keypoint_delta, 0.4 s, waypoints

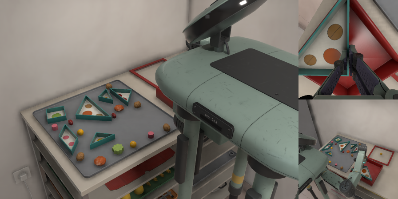R 194 773 1244, 0 100 0, -98 0 17, 3. Base. Camera 868, 0 55 83, 100 1 0

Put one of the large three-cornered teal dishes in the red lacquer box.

R501502501497500501506500500 B500500500
